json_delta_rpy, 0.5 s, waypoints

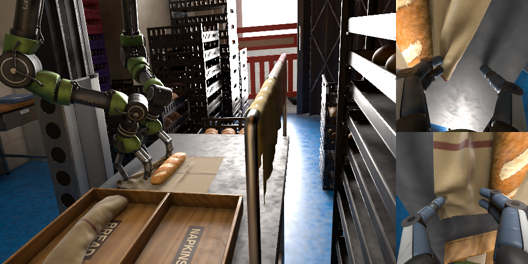R 193 -140 24, 16 0 -99, 99 -1 16, 64, tips 0 -42 146, 12 40 147, -12 39 147. L 192 53 24, 17 -1 -99, -99 -1 -17, 68, tips 0 43 146, 12 -42 146, -12 -42 147. Base. Camera 717 -1063 470, -29 91 -29, 96 28 -8

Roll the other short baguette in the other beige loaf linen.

{"right": {"position": {"x": -6.2, "y": -1.0, "z": -2.5}, "rotation": {"roll": -0.1, "pitch": -1.1, "yaw": 0.1}, "grip": 0.52, "thumb": {"thumb_x": 0.0, "thumb_y": -0.6, "thumb_z": -0.2}, "index": {"index_x": 0.0, "index_y": 0.8, "index_z": -0.2}, "middle": {"middle_x": 0.0, "middle_y": 0.2, "middle_z": -0.4}}, "left": {"position": {"x": -10.9, "y": 0.8, "z": -0.7}, "rotation": {"roll": 0.1, "pitch": -0.6, "yaw": -0.1}, "grip": 0.60, "thumb": {"thumb_x": 0.0, "thumb_y": 6.2, "thumb_z": -0.9}, "index": {"index_x": 0.0, "index_y": -0.8, "index_z": 0.2}, "middle": {"middle_x": 0.0, "middle_y": 0.4, "middle_z": -0.4}}}
